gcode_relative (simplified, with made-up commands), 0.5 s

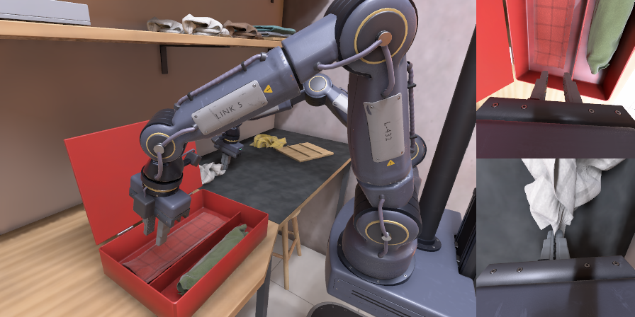R 666 -89 17, 21 0 -98, 98 -1 21, 2. L 431 459 127, 26 0 -97, -97 0 -26, 26. Base. Camera 56 736 471, 51 -77 -38, -83 -56 2

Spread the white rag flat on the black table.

T1 G91 G1 X-29.0 Y-10.2 Z59.9 A-0.1 B-5.0 C0.1 S1.4
T2 G91 G1 X-14.0 Y-76.8 Z33.3 A-9.6 B1.8 C7.3 S28.7
